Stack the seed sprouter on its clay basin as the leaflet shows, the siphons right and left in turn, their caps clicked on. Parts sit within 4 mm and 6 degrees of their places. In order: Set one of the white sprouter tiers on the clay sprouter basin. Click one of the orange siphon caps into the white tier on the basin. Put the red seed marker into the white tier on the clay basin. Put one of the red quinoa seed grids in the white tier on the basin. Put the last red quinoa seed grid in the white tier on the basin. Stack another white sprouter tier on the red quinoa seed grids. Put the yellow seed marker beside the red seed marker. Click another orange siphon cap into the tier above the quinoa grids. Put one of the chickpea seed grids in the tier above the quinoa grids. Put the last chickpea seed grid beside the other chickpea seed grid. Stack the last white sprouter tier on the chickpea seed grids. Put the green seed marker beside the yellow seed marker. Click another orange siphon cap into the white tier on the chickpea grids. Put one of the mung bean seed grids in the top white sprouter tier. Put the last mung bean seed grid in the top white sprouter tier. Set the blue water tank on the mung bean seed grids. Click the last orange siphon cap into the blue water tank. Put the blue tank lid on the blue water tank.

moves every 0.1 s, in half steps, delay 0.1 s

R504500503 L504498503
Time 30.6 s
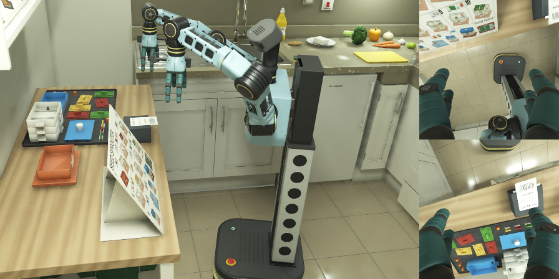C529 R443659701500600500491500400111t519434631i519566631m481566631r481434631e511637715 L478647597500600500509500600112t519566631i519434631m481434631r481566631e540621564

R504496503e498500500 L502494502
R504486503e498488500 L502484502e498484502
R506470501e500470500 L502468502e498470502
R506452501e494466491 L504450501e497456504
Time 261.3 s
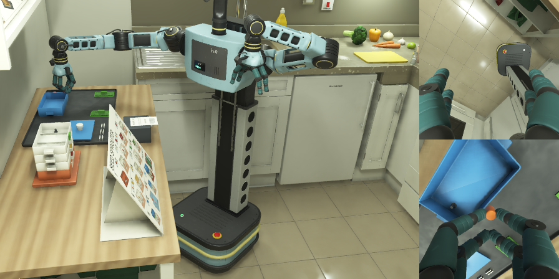C529 R339703723501600503564497577009t519490630i519515631m481505630r481495630e401655765 L543649625500600500427500568112t519566631i519434631m481434631r481566631e614621640

hold
B501501500
B505505501
B513513504
B522522507
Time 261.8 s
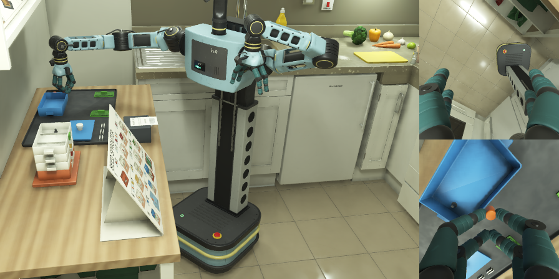C529 R339703722501600502564498577009t519490630i519515631m481505630r481495630e401655764 L544648625500600500427500568112t519566631i519434631m481434631r481566631e614621639

B531531509
B538538511
B543543512
B545545513
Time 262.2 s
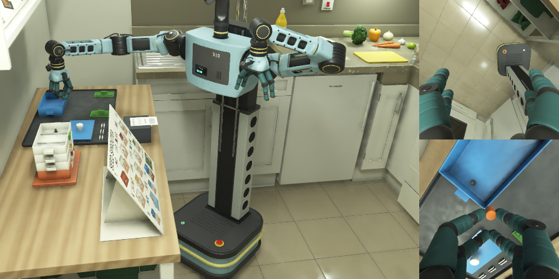C529 R341703701501600502562498578009t519490630i519515631m481505630r481495630e402655744 L548648608500600500425500567112t519566631i519434631m481434631r481566631e618621624

B546546514
B544545514
B541541512
B535535510
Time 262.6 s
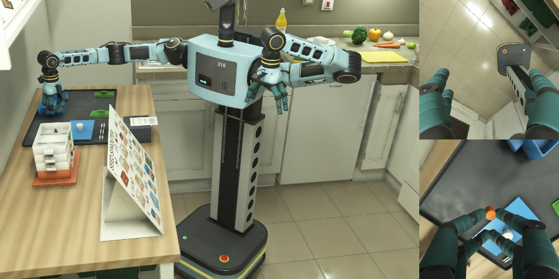C529 R345704666501600503559497581009t519490630i519515631m481505630r481495630e405655713 L556649582500600500423500563112t519566631i519434631m481434631r481566631e625621601

B528528508
B519519506
B510510503
hold
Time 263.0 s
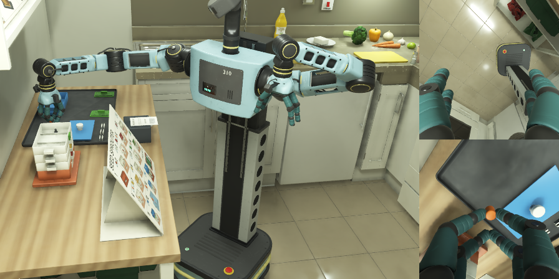C529 R349703644501600503557497582009t519490630i519515631m481505630r481495630e407655693 L562649565500600501421500562112t519566631i519434631m481434631r481566631e630621587

hold
hold
hold
hold
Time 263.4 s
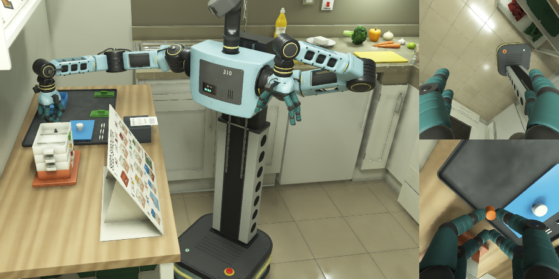C529 R349703644501600502557498582009t519490630i519515631m481505630r481495630e407655692 L562648566500600500421500562112t519566631i519434631m481434631r481566631e630621586

hold
hold
hold
R506484492500506500500
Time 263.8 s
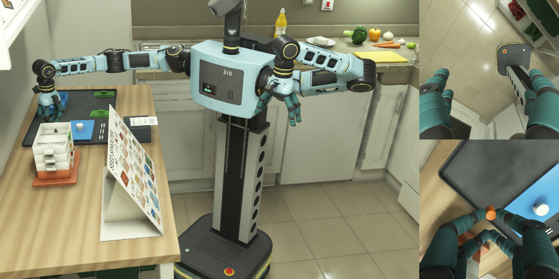C529 R349703644501600503557497582009t519490630i519515631m481505630r481495630e407655691 L562649565500600500421500561112t519566631i519434631m481434631r481566631e630621586

R511468477500512500500
R519436455500526500500
R528410434500538500500
R537394414500550500500
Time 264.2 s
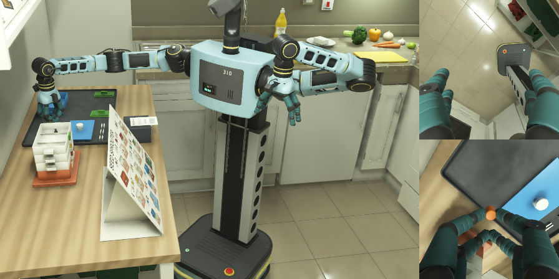C529 R350700641501600502561498579009t519490630i519515631m481505630r481495630e407654690 L562649565500600500421500562112t519566631i519434631m481434631r481566631e630621586

R542392397502562498500
R549410379502572498500
R554434367502578498500e506468389
R555466369500578498500
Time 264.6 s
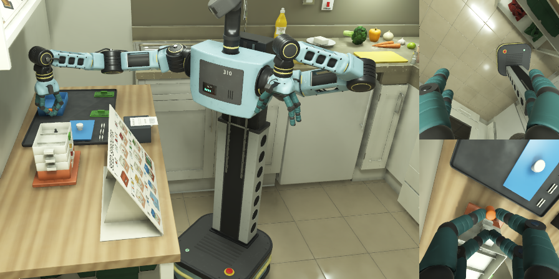C529 R356684626502600502582497557009t519490630i519515631m481505630r481495630e406651677 L562649565500600500421500561112t519566631i519434631m481434631r481566631e630621586

R549492383500570498500
R535516418500550500500
R521530453i500475487
R509528481
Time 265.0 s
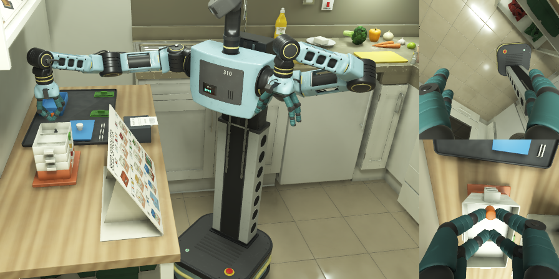C529 R363681607504600502597496523009t519490630i519515631m481505630r481495630e408649663 L562649565500600500421500561112t519566631i519434631m481434631r481566631e630621586

R504518496498504500500
hold
hold
hold
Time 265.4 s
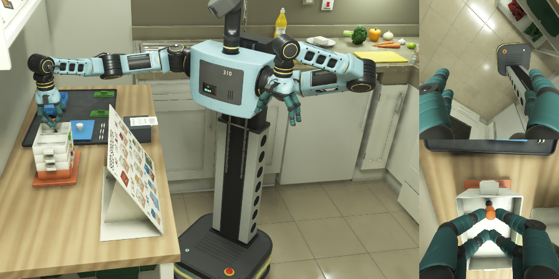C529 R364685605504600501598496517009t519489630i519515630m481505630r481495630e408650662 L562649565500600500421500562112t519566631i519434631m481434631r481566631e630621586

hold
R502500502500500498500
R502504502502500496500
R502508502502500494500
R500512500502500492500
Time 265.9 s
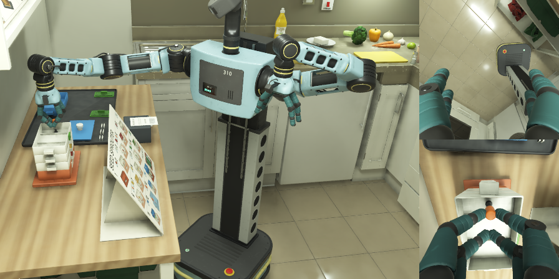C529 R364685605505600501598495517009t519489630i519515630m481505630r481495630e408650662 L562649565500600500421500561112t519566631i519434631m481434631r481566631e630621586

R500514500502500492500
R500514500
R500512502502500496500
R502512502
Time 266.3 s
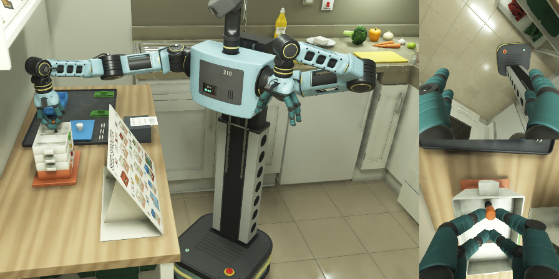C529 R364687604509600502598491517009t519489630i519515630m481505630r481495630e409650659 L562649565500600500421500561112t519566631i519434631m481434631r481566631e630621586

R502512502500500498500
R502514502
R502514502
R502514502
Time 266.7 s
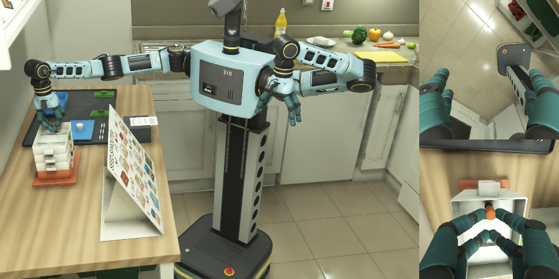C529 R364689604510599503598489517009t519489630i519515630m481505630r481495630e409650659 L562649565500600500421500561112t519566631i519434631m481434631r481566631e630621586

R502512502
R502512502
hold
R502506502
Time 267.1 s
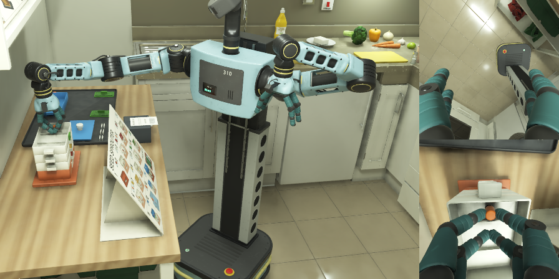C529 R364691604510599502598489517009t519489630i519515630m481505630r481495630e409651659 L562649565500600500421500562112t519566631i519434631m481434631r481566631e630621586

hold
Rt500512495
hold
hold
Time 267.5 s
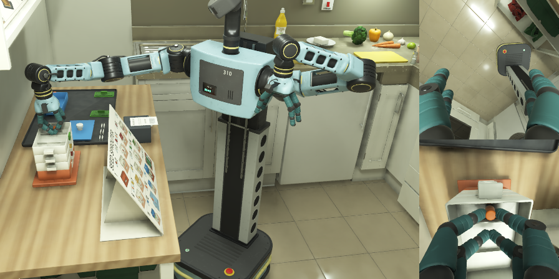C529 R364692604510599502598489517009t519489630i519515630m481505630r481495630e409652659 L562649565500600500421500562112t519566631i519434631m481434631r481566631e630621586

R502500502t500519490i500467479m500472480r500528480
R502504502t500521489i500465478m500469478r500530478
R502508502i500465477m500469477r500531477
R502510502
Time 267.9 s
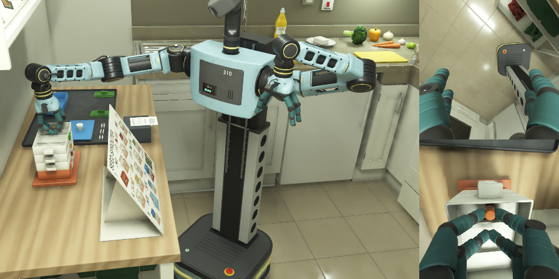C529 R364693604510599502598489517009t519489630i519514630m481505630r481495630e409652659 L562649565500600500421500561112t519566631i519434631m481434631r481566631e630621586

R500512502t500521489
R500516502
hold
hold
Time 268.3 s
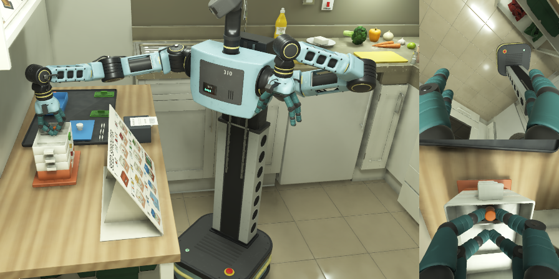C529 R364693605510599503598490517008t519490630i519514630m481505630r481495630e409652659 L562649565500600500421500562112t519566631i519434631m481434631r481566631e630621586

R502512502
hold
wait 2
R500506502
R500502502
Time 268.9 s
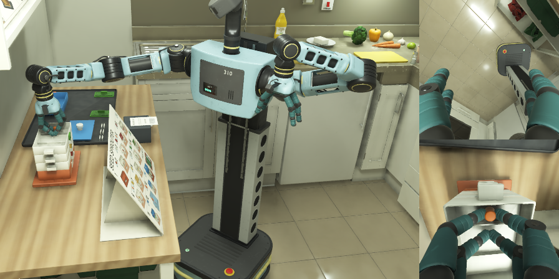C529 R364694605510599503598490517008t519490630i519514629m481505630r481495630e409652659 L562649565500600500421500562112t519566631i519434631m481434631r481566631e630621586

R500496502
R500492502t500516492i500473485m500476484r500524484
Rt500506498i500490496m500491496r500509496
Rt500499500i500501500m500501500r500499500
R502494502t500497500i500503500m500503500r500497500
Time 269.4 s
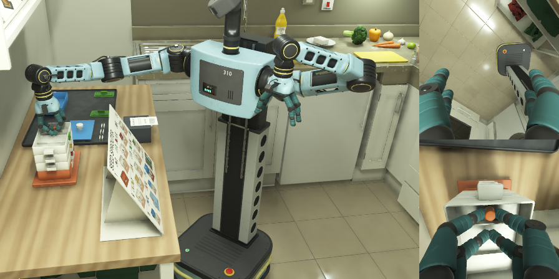C529 R364693605510599503598489517009t519489630i519515630m481505630r481495630e409652659 L562649565500600500421500561112t519566631i519434631m481434631r481566631e630621586

Rt500495500i500504500m500505500r500495500
Rt500492500i500508500m500511500r500488500
Rm500511501
Ri500502501m500509501r500491501
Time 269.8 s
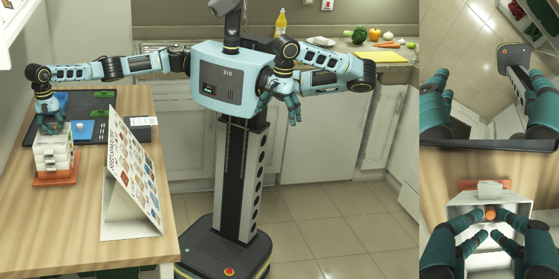C529 R364693605510599502598489517020t519483630i519520630m481511630r481489630e409652659 L562649565500600500421500561112t519566631i519434631m481434631r481566631e630621586

Ri500498501
hold
hold
R502480502t500500501m500501500r500499500
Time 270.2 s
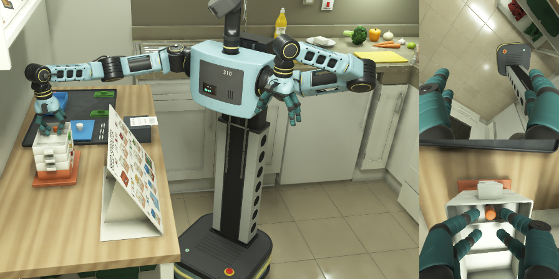C529 R364693605510599502598489517026t519479631i519522631m481519631r481481631e409652659 L562649565500600500421500561112t519566631i519434631m481434631r481566631e630621586

R502458502
R502430502
R502414508t500494500i500506500m500506500r500494500
R508424536498502500500m500507500r500493500
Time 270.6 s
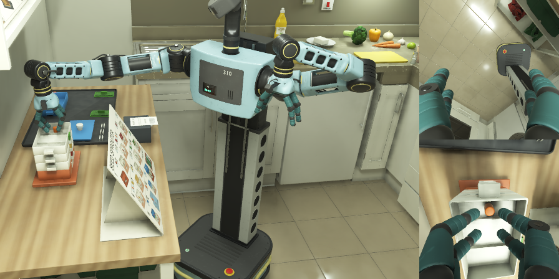C529 R364688605510599502598489517025t519479631i519521631m481520631r481480631e409650659 L562649565500600500421500562112t519566631i519434631m481434631r481566631e630621586

R514450571498502502500e479492589
R520490613496504504500e475504654
R526526645496504502500e487510689
R533550664494504500500e506506704
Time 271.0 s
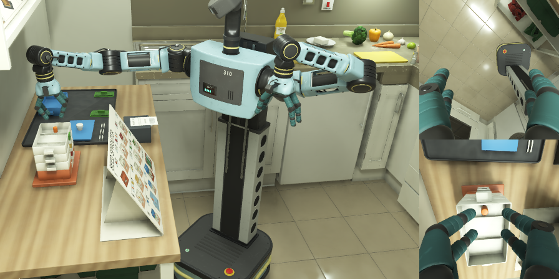C529 R365678612508600501598492516037t519473631i519526631m481527631r481473631e406647669 L562649565500600501421500562112t519566631i519434631m481434631r481566631e630621586

R536560670494504498500
R538560672494506500500
R536558670494506500500
R536556670494506500500
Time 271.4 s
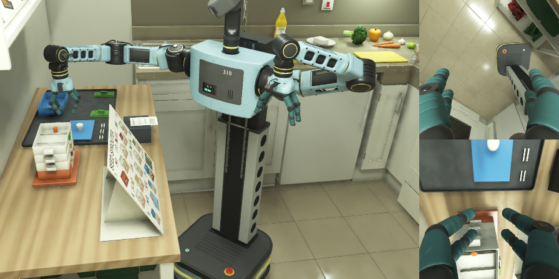C529 R369687637506600497599494514037t519473631i519527631m481527631r481473631e409647700 L562649565500600500421500561112t519566631i519434631m481434631r481566631e630621586

R536556670494506500500
R536558672494506502500
R534558672494506502500e604440602
R534558670494506502500
